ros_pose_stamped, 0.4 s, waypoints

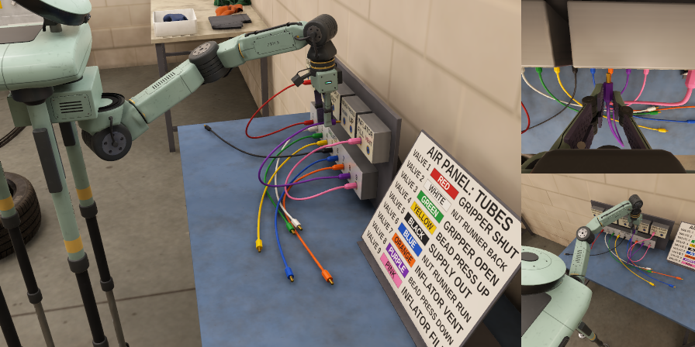R 828 -101 212, 8 0 -100, 1 -100 0, 14. Base. Camera 431 -1401 800, 14 86 -49, 98 -18 -4
pose: {position: {x: 0.8283, y: -0.1009, z: 0.2122}, orientation: {x: 0.999, y: 0.007, z: 0.042, w: 0.001}}
gripper: {position: 0.0138}
base: {forward: 0.0000, left: 0.0000, turn_left: 0.000}

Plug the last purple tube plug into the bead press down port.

pose: {position: {x: 0.8322, y: -0.1016, z: 0.2124}, orientation: {x: 0.999, y: 0.003, z: 0.043, w: 0.000}}
gripper: {position: 0.0000}
